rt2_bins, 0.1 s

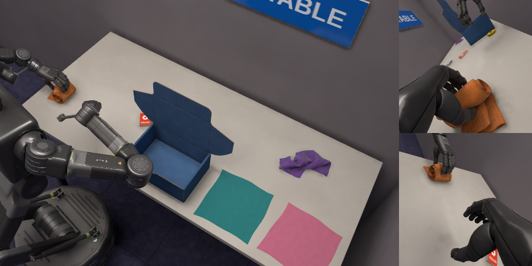R 320 -32 938, 8 11 -99, 58 80 14, 70, tips 15 4 125, 21 89 126, 4 89 125, -13 90 122, -28 91 109. L 351 286 844, 15 -38 -91, -35 84 -41, 41, tips 15 -19 125, 21 -75 126, 4 -75 126, -13 -75 122, -27 -77 109. Base. Camera -155 -1068 2297, 45 39 -81, 69 -72 4

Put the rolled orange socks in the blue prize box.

0 128 128 128 128 128 128 69 128 128 128 128 128 128 128 128 128 128 128 128 128 128 128 127 130 128 131 130 128 130 128 129 128 128 127 128 128 127 128 128 127 128 128 127 128 128 128 128
